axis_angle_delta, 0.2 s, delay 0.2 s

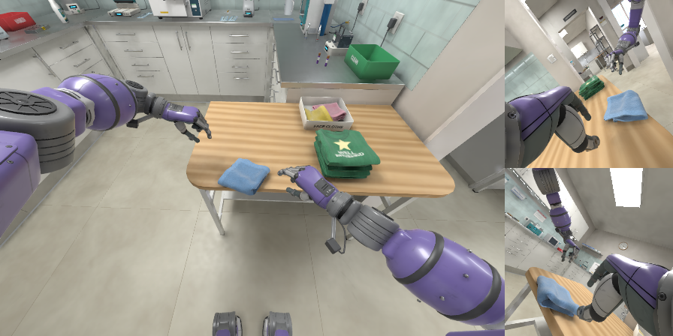R 432 -98 902, 55 45 -70, 52 47 71, 26, tips 15 18 124, 15 75 126, 7 43 75, -10 40 66. L 605 172 920, 0 -38 -93, 0 93 -38, 20, tips 15 -22 124, 16 -71 125, 6 -44 74, -10 -40 66. Base. Head 0 52. Camera 160 0 1311, 62 0 -78, 0 -100 0

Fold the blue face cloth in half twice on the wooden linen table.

right position: -3.6 2.9 -3.1; rotation: 0.40 -0.54 -0.74 13.6; gripper: 2.8; thumb: 0.0 -0.1 0.0; index: 0.0 0.0 0.0; middle: 0.0 0.0 -0.1; ring: 0.0 0.1 0.0
left position: 0.0 0.0 0.0; gripper: 2.0; thumb: 0.0 -0.1 0.0; index: 0.0 0.0 0.0; middle: 0.0 0.0 0.0; ring: 0.0 0.0 -0.1
base: 0.0 0.0 0.0
